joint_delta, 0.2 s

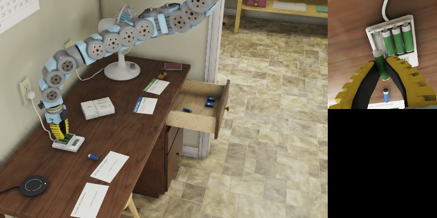R joints 10 25 -26 -1 -9 -27 -135, 629 328 235, -9 0 -100, -1 -100 0, 11. Torso joints 387. Base. Camera -132 1401 1262, 23 -78 -58, -96 -28 0

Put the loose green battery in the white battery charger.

R503500498499500501502499 B511500500
